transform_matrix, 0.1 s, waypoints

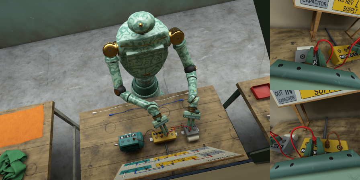R 651 29 98, 83 29 -47, 32 -95 -1, 12. L 652 204 99, 82 -31 -48, -36 -93 -1, 12. Base. Camera 923 -141 1320, -49 1 -87, 19 98 -9
right matrix: 0.450 0.320 0.834 0.651 0.141 -0.947 0.287 0.029 0.882 -0.012 -0.472 0.098; gripper: 0.012
left matrix: 0.444 -0.360 0.820 0.652 -0.177 -0.933 -0.314 0.204 0.878 -0.006 -0.478 0.099; gripper: 0.012
base: 0.000 0.000 0.000

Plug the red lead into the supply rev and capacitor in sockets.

right matrix: 0.448 0.328 0.832 0.651 0.145 -0.945 0.295 0.029 0.882 -0.011 -0.471 0.086; gripper: 0.000
left matrix: 0.446 -0.364 0.818 0.652 -0.184 -0.932 -0.314 0.204 0.876 -0.010 -0.482 0.087; gripper: 0.000
